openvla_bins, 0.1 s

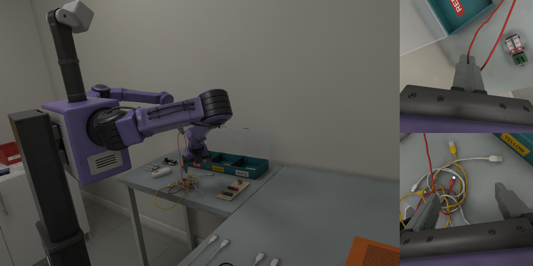R -13 156 1258, 2 71 70, 97 -17 15, 94. L -100 -7 1578, 45 86 24, -89 46 -2, 2. Base. Camera 573, -12 -96 -26

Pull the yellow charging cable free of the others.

128 128 128 128 128 128 255 128 128 128 128 128 128 0 128 128 128
